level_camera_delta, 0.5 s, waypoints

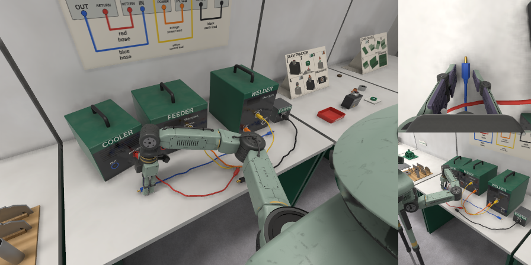R -216 679 486, -19 97 -11, -50 0 86, 35. Base. Camera 1552, 0 63 77, 100 0 0

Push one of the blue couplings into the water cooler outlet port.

R500501500500500500465 B500500500
